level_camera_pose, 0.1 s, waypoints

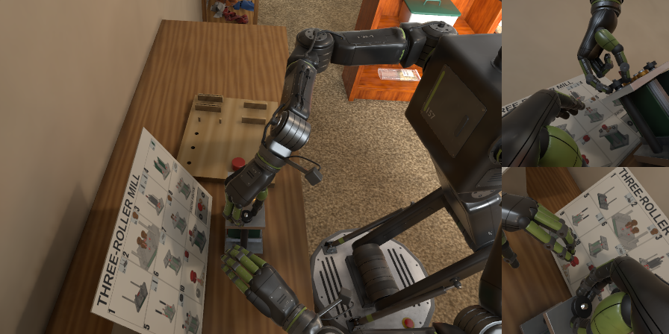R 24 680 462, -1 100 0, -82 0 -57, 24, tips 15 26 125, 24 65 125, 6 66 126, -10 40 66, -21 39 59. L 30 732 357, -54 60 59, 48 80 -36, 96, tips 15 12 123, 21 -106 124, 4 -106 125, -13 -107 122, -28 -104 102. Base. Camera 839, 4 74 67, 100 -5 0
R506670366499600500418500443024t500500500i500500500m500500500r500500500l500500500 L507683339446560559548580464096t500500500i500500500m500500500r500500500l500500500 B500500500

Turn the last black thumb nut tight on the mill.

R506670366500600501418500443006t504535484i498486494m499485491r500500497l501500498
